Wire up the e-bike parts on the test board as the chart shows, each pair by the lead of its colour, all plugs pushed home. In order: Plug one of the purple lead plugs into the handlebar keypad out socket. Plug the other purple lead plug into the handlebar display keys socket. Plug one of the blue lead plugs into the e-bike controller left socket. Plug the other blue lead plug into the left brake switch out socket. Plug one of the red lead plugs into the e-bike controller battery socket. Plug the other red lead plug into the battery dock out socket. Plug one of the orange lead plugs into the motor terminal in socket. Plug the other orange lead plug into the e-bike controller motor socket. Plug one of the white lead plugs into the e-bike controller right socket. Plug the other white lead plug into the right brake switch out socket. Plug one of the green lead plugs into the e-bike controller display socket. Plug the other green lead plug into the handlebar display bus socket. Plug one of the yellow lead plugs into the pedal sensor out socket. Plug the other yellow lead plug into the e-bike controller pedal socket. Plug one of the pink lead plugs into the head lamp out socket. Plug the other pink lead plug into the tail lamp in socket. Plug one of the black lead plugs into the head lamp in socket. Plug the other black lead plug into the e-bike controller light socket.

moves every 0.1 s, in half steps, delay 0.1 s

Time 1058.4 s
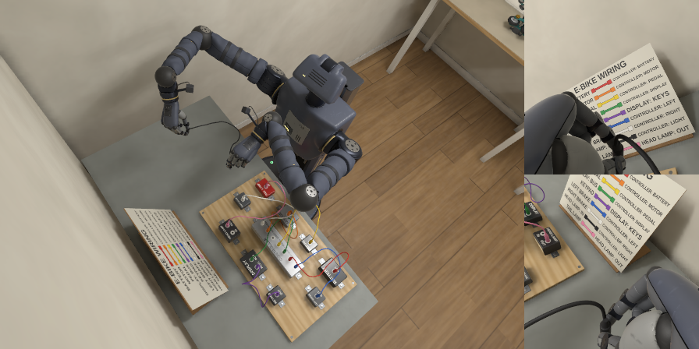C563 R461792438545589505472520406000t514536624i516558626m507544565r490541558l480538554e466764533 L507793406466591474553541574000t515462624i517441625m506455562r490458557l480462554e568760363

B493499581
L500500500 B494499579
B494499575
B494499570
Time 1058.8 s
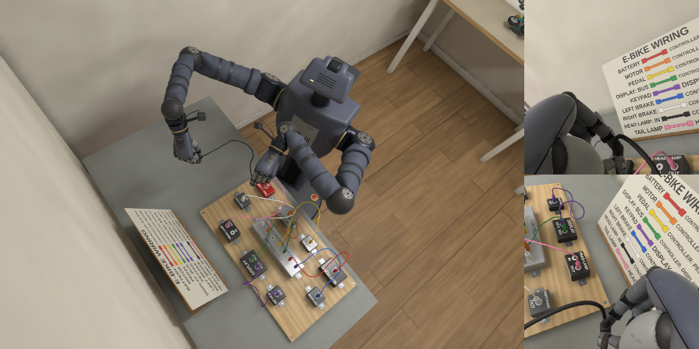C563 R476792409542589516495520402000t514536624i516558626m507544565r490541558l480538554e458764503 L528793389473590467534541585000t515462624i517441625m506455562r490458557l480462554e598760363

B495499564
B495499558
B496500551
B497500543
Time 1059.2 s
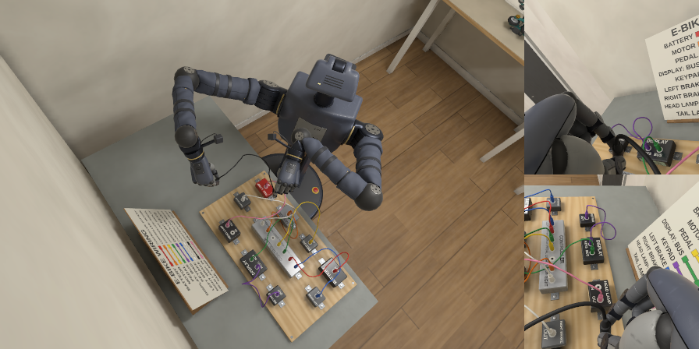C563 R493792390538589524515520403000t514536624i516558626m507544565r490541558l480538554e458764478 L548793380480591462517541590000t515462624i517441625m506455562r490458557l480462554e622760368

R499500503 L498500501 B497500534
L496500501 B498500525
R497498503 B499500516
hold
